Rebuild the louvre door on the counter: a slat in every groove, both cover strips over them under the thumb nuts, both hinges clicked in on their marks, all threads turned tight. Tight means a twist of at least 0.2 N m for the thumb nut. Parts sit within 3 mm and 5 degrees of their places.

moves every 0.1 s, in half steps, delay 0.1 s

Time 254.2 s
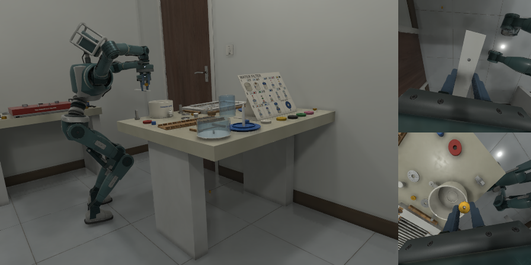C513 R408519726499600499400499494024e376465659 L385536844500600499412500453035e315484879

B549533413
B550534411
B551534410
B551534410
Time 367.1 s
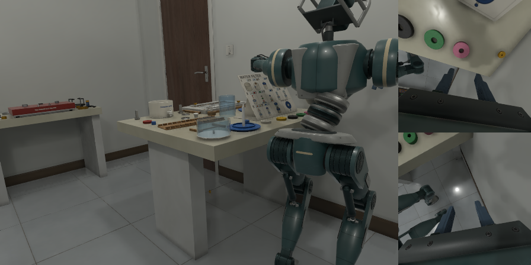C513 R730537620486596525588501547048e757489534 L673547687524597496558489580048e585495673

L540526578490434484500
L540526578490434484500
L540526578490436484500
L540530578492436483500
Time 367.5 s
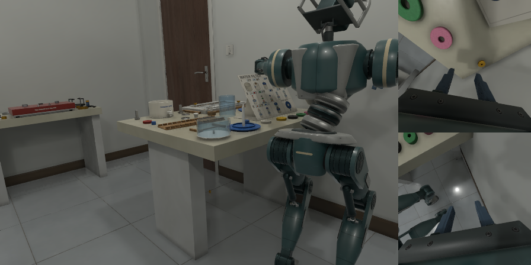C513 R730537620486596525588501547048e757490534 L681553704535594502514492599048e591499674

L539532577492438483500e542516500
L530538563493448487500
L522542546494462491500
L512538524497478494500
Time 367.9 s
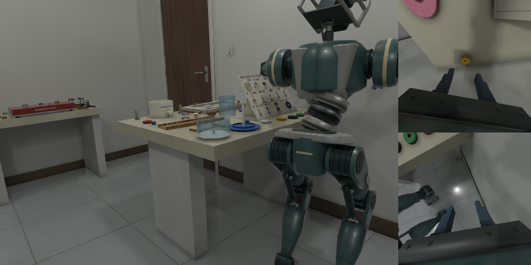C513 R730537620486596525588501547048e757489534 L688561719542590513470500596048e601505673

L507528510
L503514500
L501508499
hold
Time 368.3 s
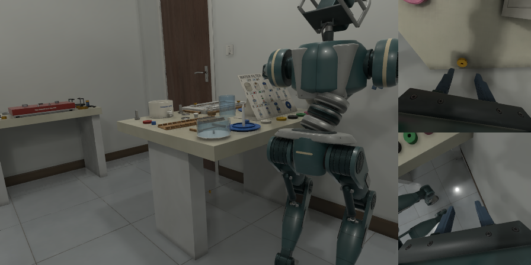C513 R730537620486596525588501547048e757489534 L689565720542590514467501594048e602507673

hold
hold
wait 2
L501508496500500500492
L502520490
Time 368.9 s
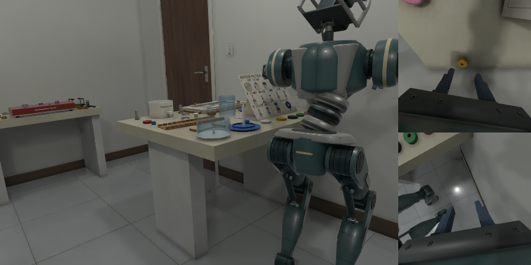C513 R730537620486596525588501547048e757489534 L689565720542590514467501594047e602507673

L502532487
L503536489
L501532493
L500522497
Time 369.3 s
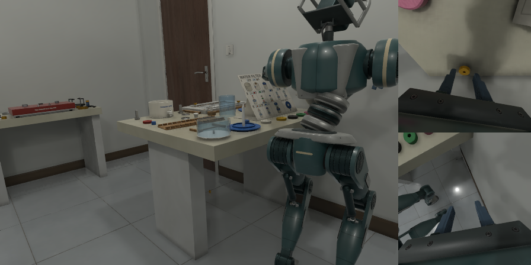C513 R730537620486596525588501547048e757489534 L690573718542590514467501594040e602510673

L500512500
hold
L500502500
hold
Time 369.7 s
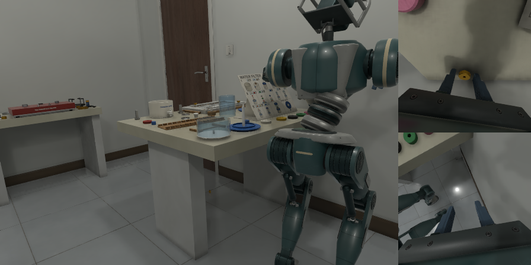C513 R730537620486596525588501547048e757489534 L689574718542590514467501594040e602511673

hold
L500500500500500500460
hold
hold
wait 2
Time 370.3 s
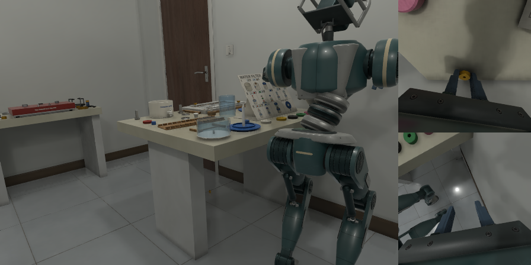C513 R730537620486596525588501547048e757489534 L689574718542590514467501594025e602511673

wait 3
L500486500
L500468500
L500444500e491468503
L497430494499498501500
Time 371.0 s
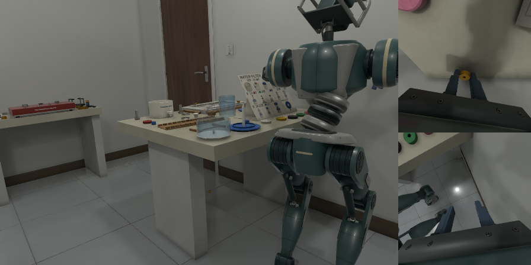C513 R730537620486596525588501547048e757489534 L689571718542590514467501594024e602510673

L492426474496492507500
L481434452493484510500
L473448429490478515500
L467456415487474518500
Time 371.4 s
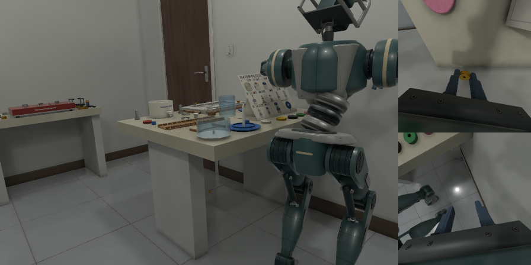C513 R730537620486596525588501547048e757489534 L688557713538591514462502592024e598501674

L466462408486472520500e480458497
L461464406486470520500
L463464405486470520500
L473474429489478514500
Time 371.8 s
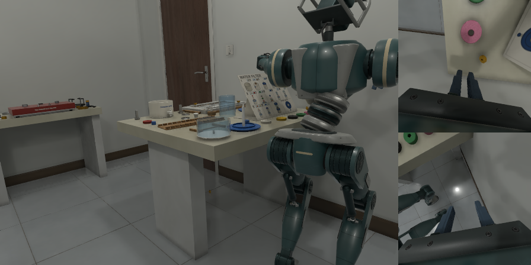C513 R730537620486596525588501547048e757489534 L680548694523597512444504583009e594493673

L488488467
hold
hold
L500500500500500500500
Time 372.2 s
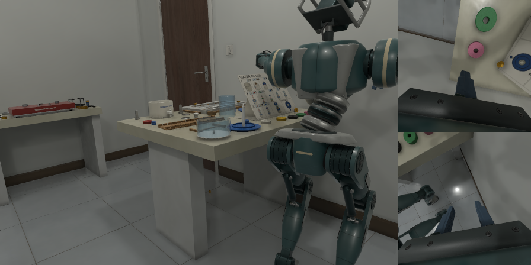C513 R730537620486596525588501547048e757489534 L677545685517598509436504577000e593491673

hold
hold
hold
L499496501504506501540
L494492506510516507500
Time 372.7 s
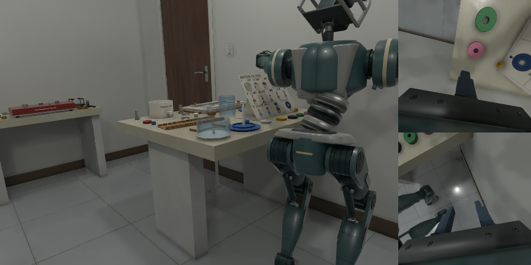C513 R730537620486596525588501547048e757489534 L677545685517598509436504577000e593491673

L490484510517530514500
L486480514522540517500
L484478515527548522500
L481480518527552524500
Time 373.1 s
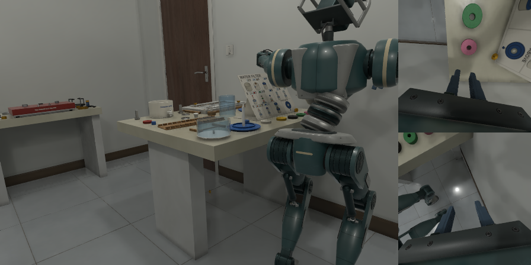C513 R730537620486596525588501547048e757489534 L675542687511598517452490587026e594488673

L483484517527552527500
L481488518527550530500e506476494
L483492517525548531500
L481494518522548534500
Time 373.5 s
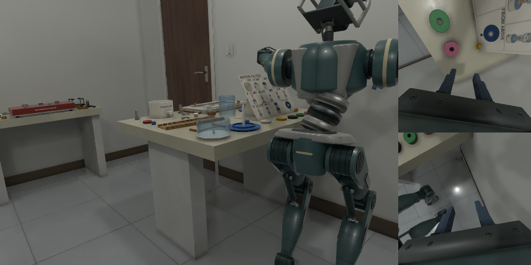C513 R730537620486596525588501547048e757489534 L671539691502594534491466594040e595485672

L483498517521548536500
L481498518521546538500
L483496517519544540500
L481498518518544544500
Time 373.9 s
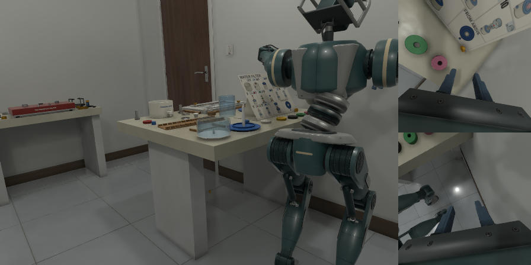C513 R730537620486596525588501547048e757489534 L667538695494587549532455583040e596482671

L483504517516542545500
L483514517515542547500e518490496
L483530517515540547500e521494496
L483548517514538548500
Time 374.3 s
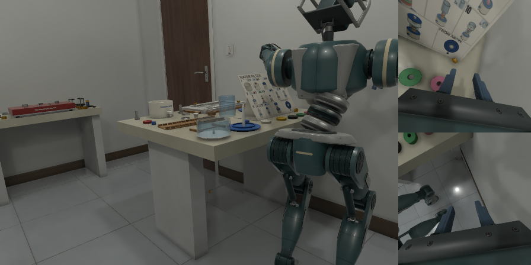C513 R730537620486596525588501547048e757489534 L664539698485576563569463562040e599480670

L481572515512534550500
L484590515511532551500
L487590513509526541500
L491576508505518528500e528554506
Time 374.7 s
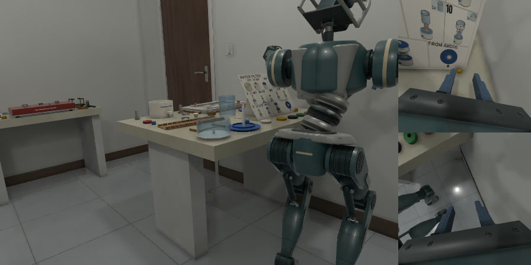C513 R730537620486596525588501547048e757490534 L660553702477563575592487538040e606484671

L494556503503508514500e514548506
L497538500503504506500
L500520500501502501500
hold
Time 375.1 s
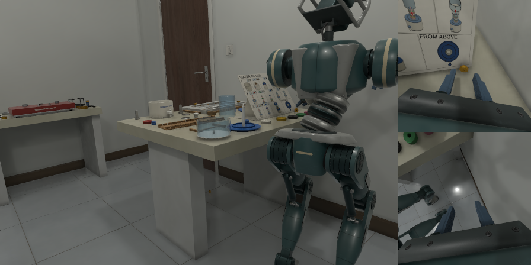C513 R730537620486596525588501547048e757489534 L659566703476557579595499530040e610493671

L501502501
hold
L500500500
hold
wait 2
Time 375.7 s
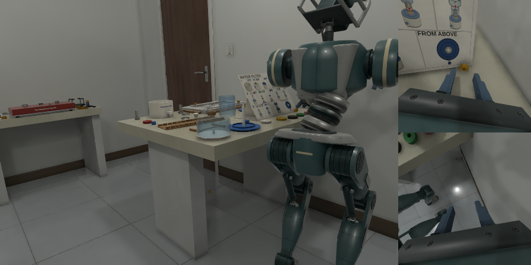C513 R730537620486596525588501547048e757489534 L659567703476557579596500530040e611493671

L497506508500500500493
L494512517e483516505
L490516524499500499500e479528507
L490518524
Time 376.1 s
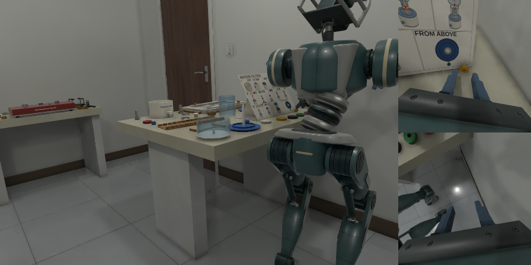C513 R730537620486596525588501547048e757489534 L658568705476557579596500530033e610495672

L491518525
L494516523
L494514520
L494512514e489516503
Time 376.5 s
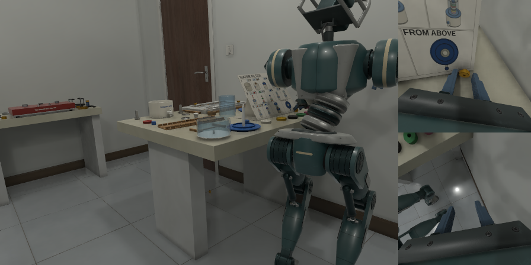C513 R730537620486596525588501547048e757490534 L656572710476557578595499530033e607498673

L496506510e489520503
L499502504e489518503
Le497508500
hold
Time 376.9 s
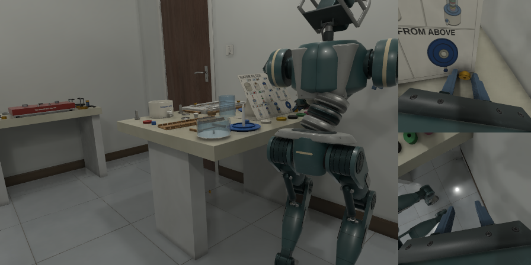C513 R730537620486596525588501547048e757489534 L656573712476557578595499530033e605502673

L500500500500500500467
hold
hold
hold
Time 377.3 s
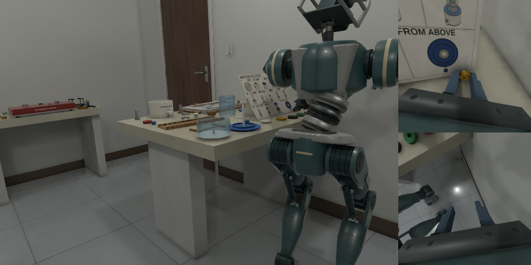C513 R730537620486596525588501547048e757489534 L656573712476557578595499530025e605502673

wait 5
L504490490
L507478482
L510462473
L507450470
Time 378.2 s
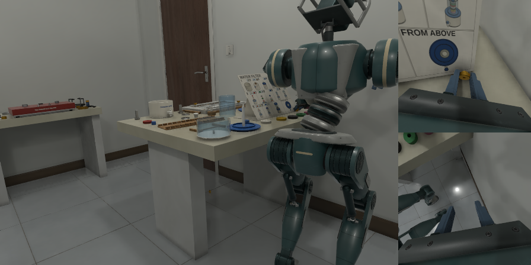C513 R730537620486596525588501547048e757489534 L656571710476557578596499530024e605501673

L506436466499496499500
L506430463494492494500
L502442462489486489500
L498458460483480483500
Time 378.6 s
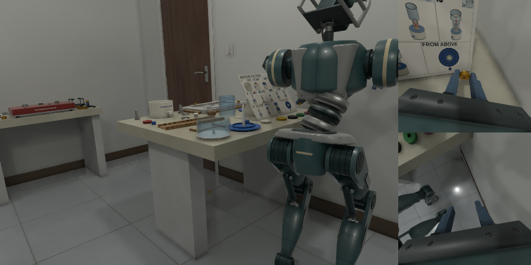C513 R730537620486596525588501547048e757489534 L658559703476559577595498532024e604495673

L493472462479474481500
L492480463478474480500
L495482463478474480500
L495482463479474479500e483490500
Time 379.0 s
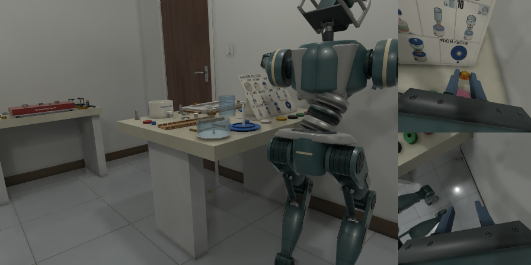C513 R730537620486596525588501547048e757489534 L657552695473572563587491548024e600493673

L495482463479474479500
L495482463479476479500
L495482463478474480500
L496480465479474481500
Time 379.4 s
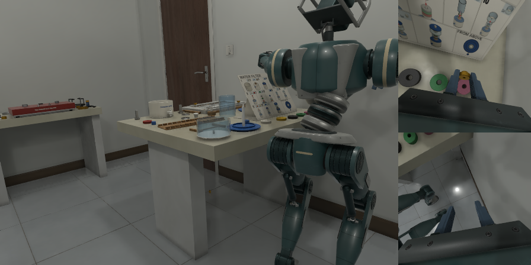C513 R730537620486596525588501547048e757489534 L656548687475585546575487564024e596491673

L496480465479474481500
L496480462478476480500
L496480462479476479500
L498480463479474479500
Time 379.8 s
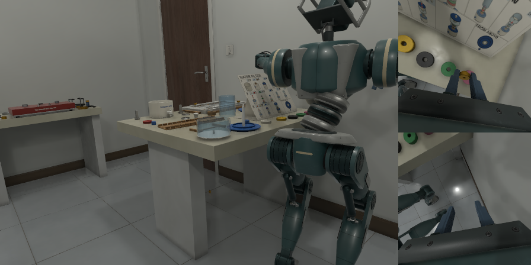C513 R730537620486596525588501547048e757489534 L655543679481594528560489579024e591491673

L499480465478474480500
L499480465479476481500
L499480467480478483500
L499484473485482484500
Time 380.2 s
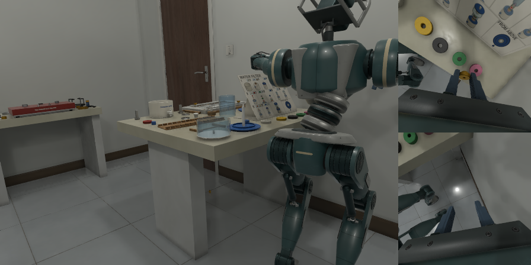C513 R730537620486596525588501547048e757489534 L655539672492599510543494590024e584492673

L499488482489486489500
L499492487493492493500
L499496493496496496500
hold
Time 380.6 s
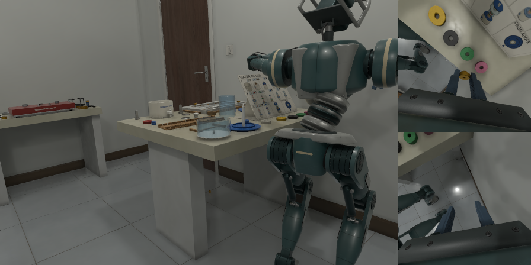C513 R730537620486596525588501547048e757489534 L654536667500600501533499594024e580493672

L501500499
hold
hold
hold
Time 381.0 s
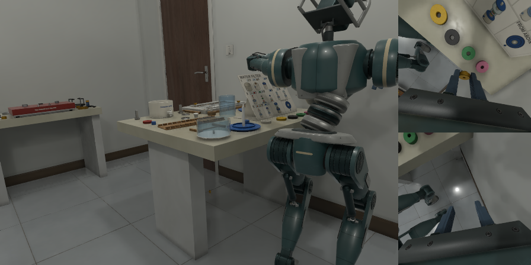C513 R730537620486596525588501547048e757489534 L654536667501600500533499594024e580493672

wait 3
B499500499
B494499495
B488497489
L499498499 B481496483
B475494478
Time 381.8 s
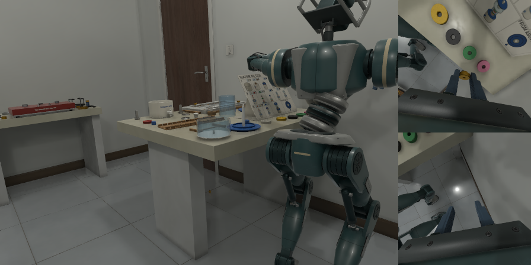C513 R730537617486596525589501546048e755489531 L655536665501600500534500594024e580493671

B469493473
B463492468
B457492463
B451491458
